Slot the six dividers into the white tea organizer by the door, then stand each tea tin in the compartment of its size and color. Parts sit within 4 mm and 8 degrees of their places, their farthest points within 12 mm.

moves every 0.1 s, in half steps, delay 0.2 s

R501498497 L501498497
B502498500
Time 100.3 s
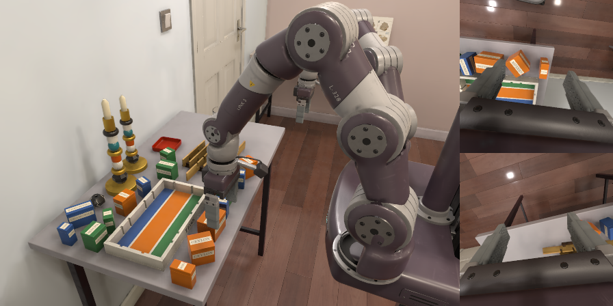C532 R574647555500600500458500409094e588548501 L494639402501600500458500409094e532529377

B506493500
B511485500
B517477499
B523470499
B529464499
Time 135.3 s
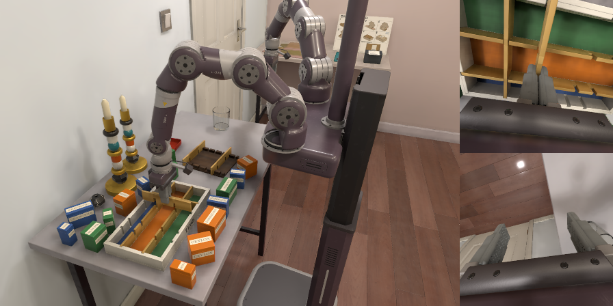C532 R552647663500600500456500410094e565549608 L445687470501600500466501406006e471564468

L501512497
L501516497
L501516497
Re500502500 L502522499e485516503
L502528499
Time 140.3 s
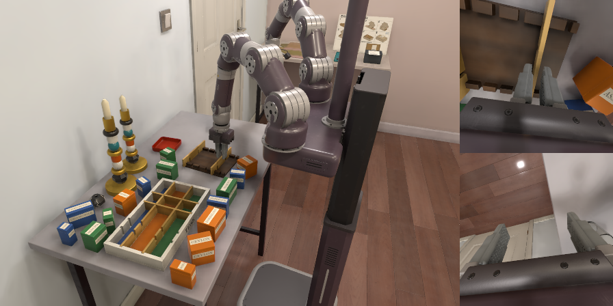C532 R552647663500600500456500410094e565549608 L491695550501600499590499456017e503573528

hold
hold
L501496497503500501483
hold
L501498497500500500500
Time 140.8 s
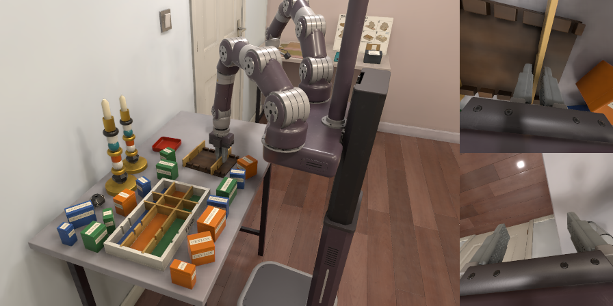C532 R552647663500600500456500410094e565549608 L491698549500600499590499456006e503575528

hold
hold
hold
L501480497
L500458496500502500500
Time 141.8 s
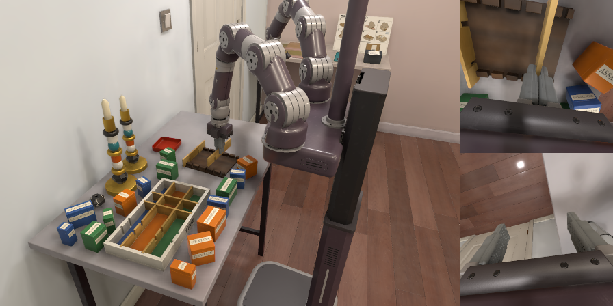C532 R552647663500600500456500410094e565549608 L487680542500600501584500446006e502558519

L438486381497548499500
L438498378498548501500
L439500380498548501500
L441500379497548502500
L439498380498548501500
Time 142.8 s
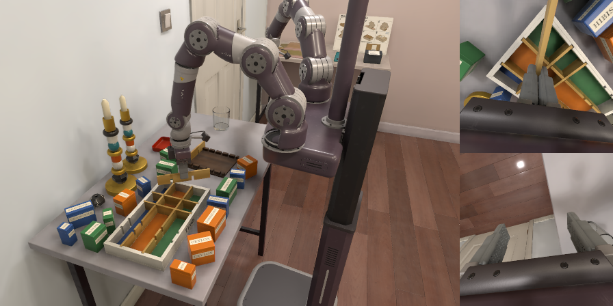C532 R552647663500600500456500410094e565549608 L456675483501600501516501401006e479553477

L438504378497548502500
L440526384498546501500
L445548393498544501500
L460554419498532501500
L476546449498518501500
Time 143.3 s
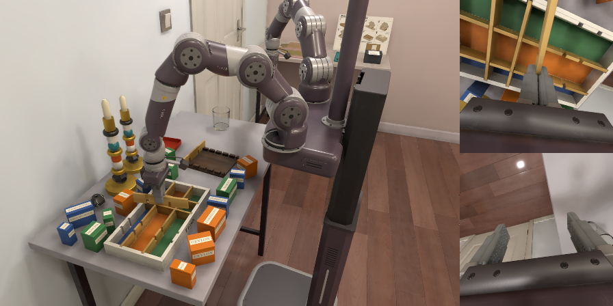C532 R552647663500600500456500410094e565549608 L440680454502600501474502403006e472561457

L489526476498508504500
L500510493499504503500
L502500499
hold
hold
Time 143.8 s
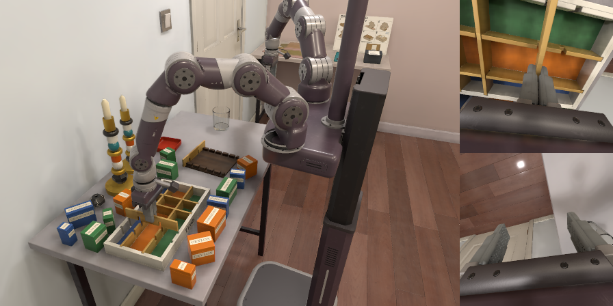C532 R552647663500600500456500410094e565549608 L437687447501600501466501406006e469568452

L502506499
L502510499
L502514499
L502516499
L502522499498500501500
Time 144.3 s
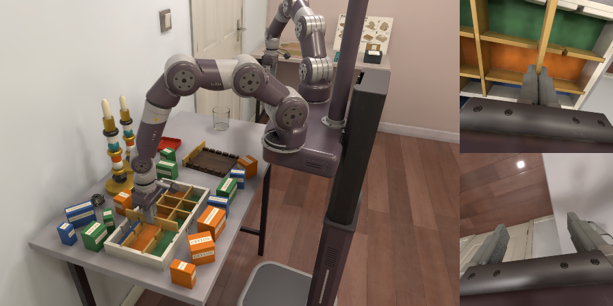C532 R552647663500600500456500410094e565549608 L437689447501600501466501406006e469570452

L502532499
L500538500
L499536498
L501532497
L502526499
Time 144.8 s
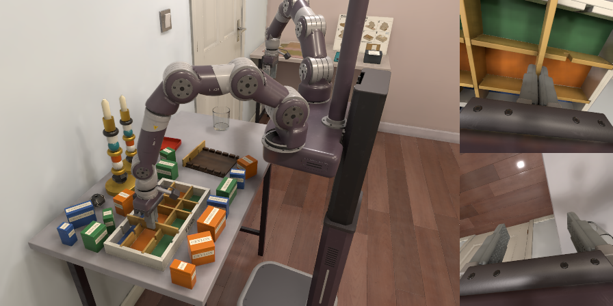C532 R552647663500600500456500410094e565549608 L437696447501600500466500406006e467576452

L502516499
hold
hold
hold
L500506500
L500504500
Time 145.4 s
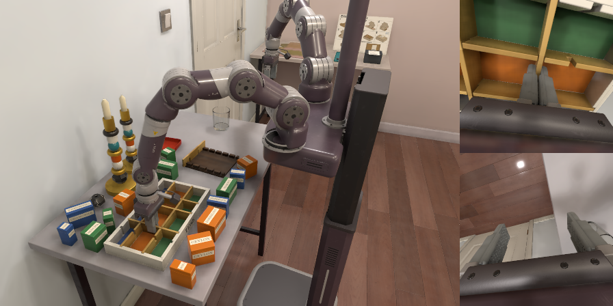C532 R552647663500600500456500410094e565549608 L437698447501600500466500406006e466578452

L501502497
L501502497501500502511
hold
L502502499
hold
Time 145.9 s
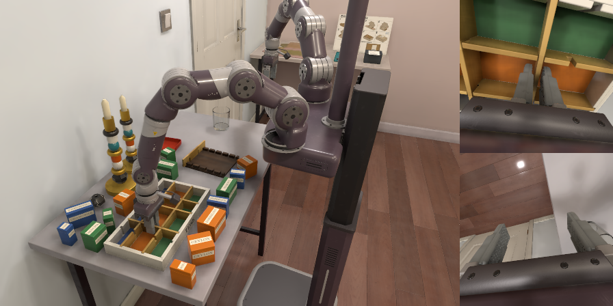C532 R552647663500600500456500410094e565549608 L437699447501600500466500406017e466578452

L502496499
L502482499
L503464501
L503444505500496500500
L505436516502492499500
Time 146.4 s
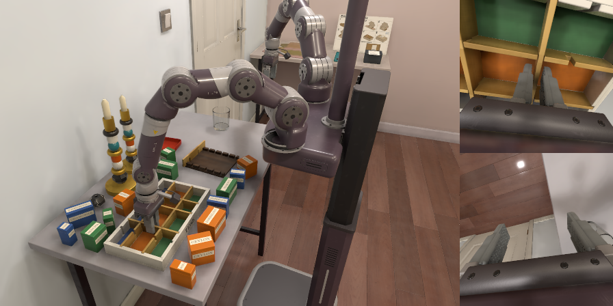C532 R552647663500600500456500410094e565549608 L437695448500600500466500406017e467575452

L511454547502484499500
L519478581499472498500
L523494606499462498500
L525498620502458499500
L528500625502456499500
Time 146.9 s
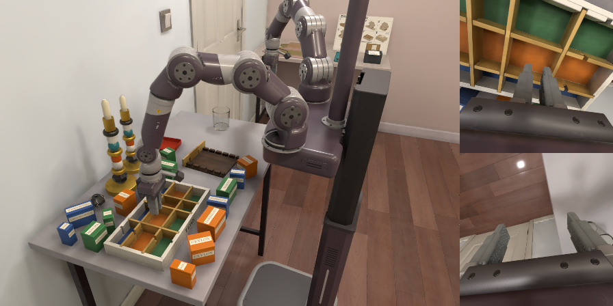C532 R552647663500600500456500410094e565549608 L440686463501600499485500401017e470566463

L528500625502456499500
L527498623503456501500
L527498623503456501500
L528500625503456501500
L526500626502456499500
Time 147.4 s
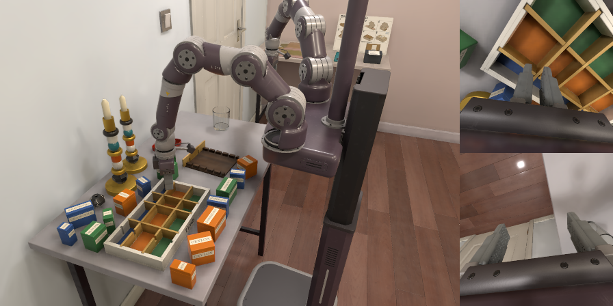C532 R552647663500600500456500410094e565549608 L447686495501600499524499403017e474565486

L527500623502454499500
L527500623503456501500
L526498626503456501500
L528498625503456501500
L525498624503456501500
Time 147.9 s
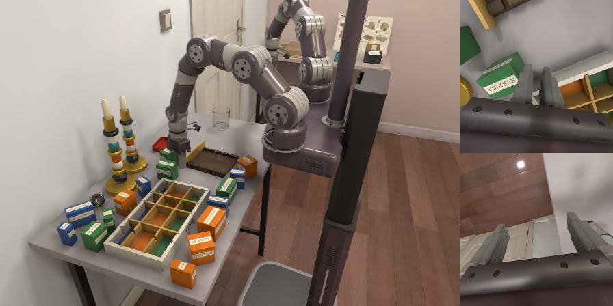C532 R552647663500600500456500410094e565549608 L453686527501600499560498420017e482568507

L526500621503456501500
L525500620503456501500
L523502609502460499500
L518510579502472499500
L510518546503484501500
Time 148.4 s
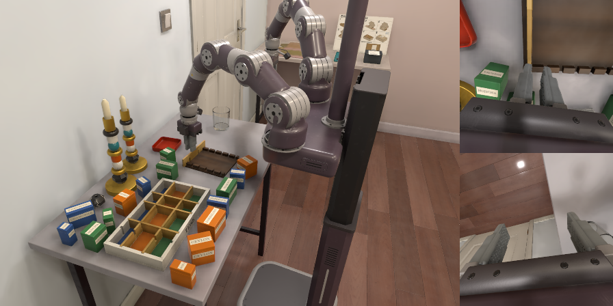C532 R552647663500600500456500410094e565549608 L460686559501600498586499449017e490578523

L505514518
L502506503503498501500
hold
hold
L501518497
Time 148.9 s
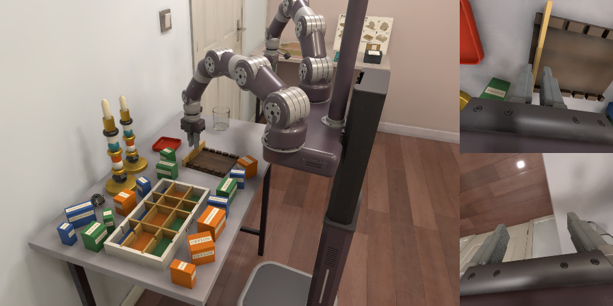C532 R552647663500600500456500410094e565549608 L461689565501600499590499456017e491583526

L501538497
L501544497
L499532498
L501516497
hold
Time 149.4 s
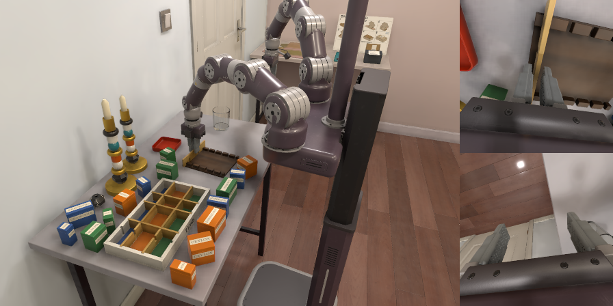C532 R552647663500600500456500410094e565549608 L461697565501600499590499456017e491590526

hold
hold
L501498497500500500483
hold
hold
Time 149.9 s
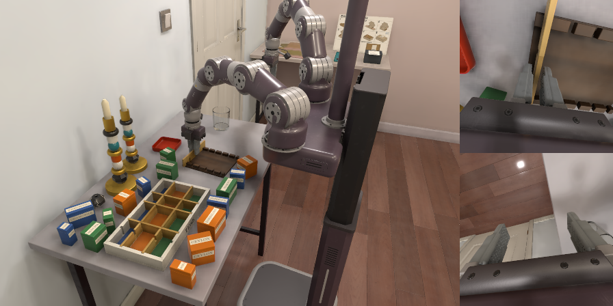C532 R552647663500600500456500410094e565549608 L461698565501600499590499456006e491591526

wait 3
L501484497
L500464496
L499436487500504500500
L496416467500510500500
L489410435500520500500
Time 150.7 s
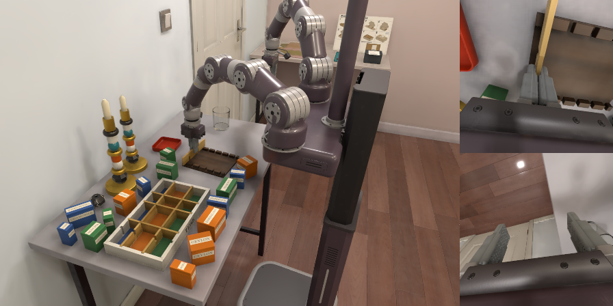C532 R552647663500600500456500410094e565549608 L461693565500600499589499455006e491584525

L482422405499528498500
L477450386499534498500
L476478378497538499500
L475494376497540499500
L475498376497540499500
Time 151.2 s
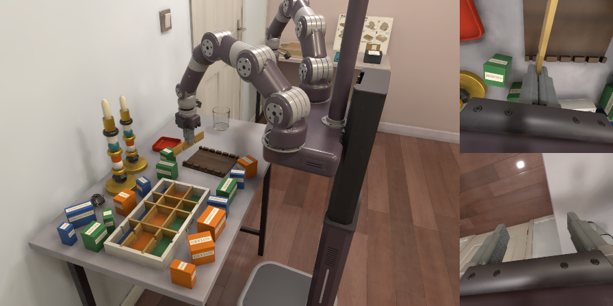C532 R552647663500600500456500410094e565549608 L456675545500600501577500436006e488563511

L476500378498540501500
L477500375498540501500
L477500375497540499500
L475500376497538499500
L475500376498540501500
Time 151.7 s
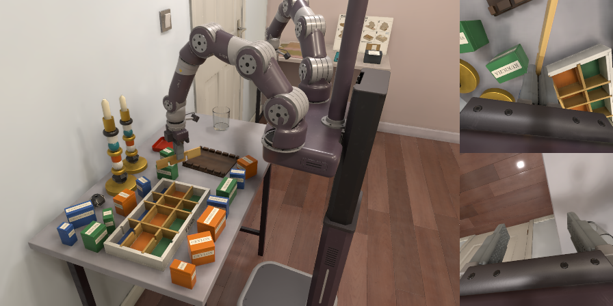C532 R552647663500600500456500410094e565549608 L450675513501600501550500413006e481558494

L475500376498540501500
L475500376498540501500
L475500376498540501500
L475500376498538501500
L475500376497538499500
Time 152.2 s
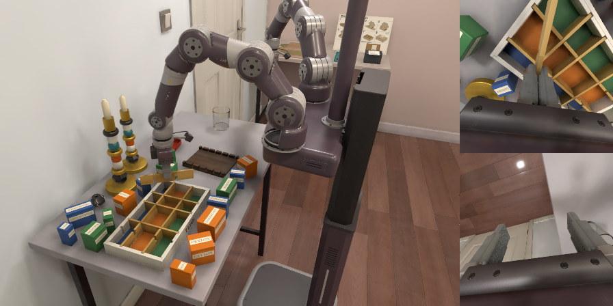C532 R552647663500600500456500410094e565549608 L443675482500600501516501401006e476557474

L476502378497540499500
L476506378498540501500
L478528384498538501500
L478550393498534501500
L484554423498524501500
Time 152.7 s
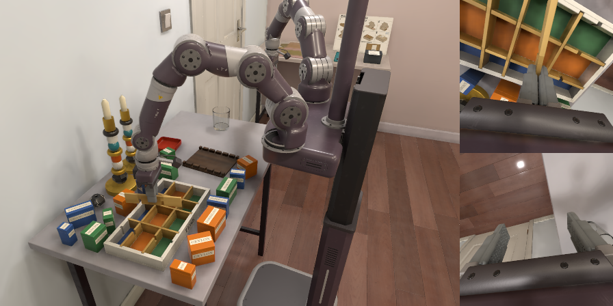C532 R552647663500600500456500410094e565549608 L436676452501600501481501402006e473562454

L491542453498514501500
L499522479
hold
hold
hold
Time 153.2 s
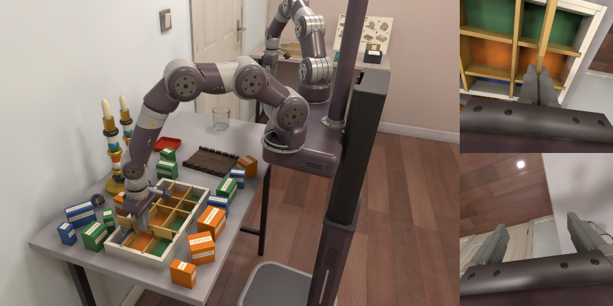C532 R552647663500600500456500410094e565549608 L433687438501600501466501406006e470571447

hold
L501500497
hold
L502500499
L502500499
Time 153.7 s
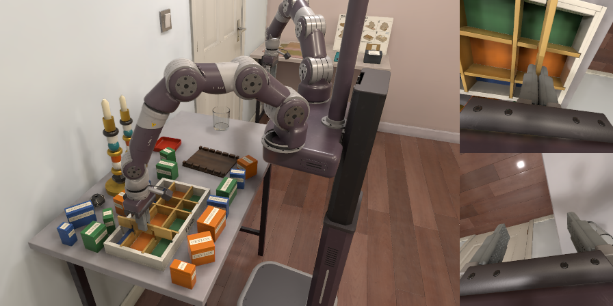C532 R552647663500600500456500410094e565549608 L433687438500600501466501406006e470571447

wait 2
L502504499
L502510499
L502514499
L502516499
L502522499
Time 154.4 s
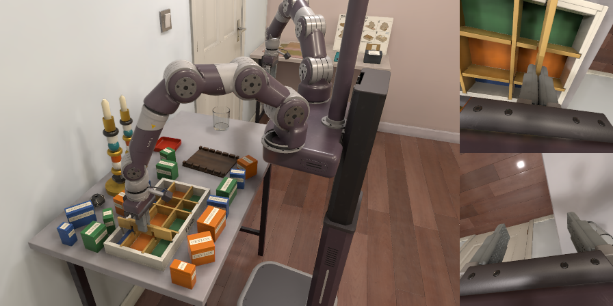C532 R552647663500600500456500410094e565549608 L433688438501600501466501406006e469573446

L502534499
L499540498
L499534498
L501528497
L502524499
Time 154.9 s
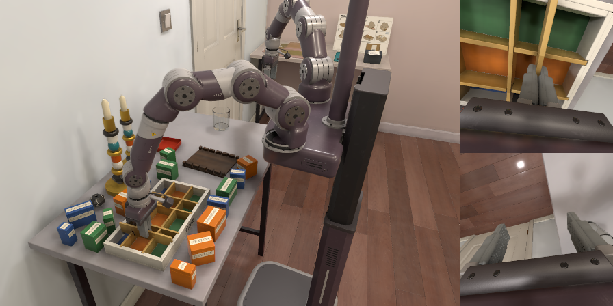C532 R552647663500600500456500410094e565549608 L433695438501600501466501406006e467579446

L502514499
hold
hold
L502512499501500502500
hold
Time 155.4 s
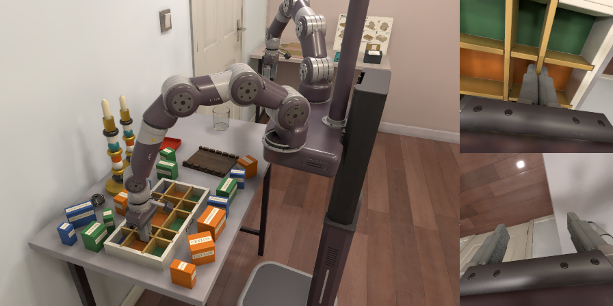C532 R552647663499600500456500410094e565549608 L433698438501600500466500406006e467581446

hold
L501508497
L501504497
hold
L502504499501500502511
hold
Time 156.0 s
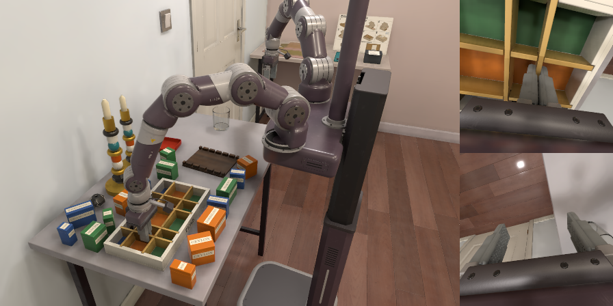C532 R552647663500600500456500410094e565549608 L433698438501600500466501406006e467581446

hold
hold
hold
hold
L502494499
L502482499
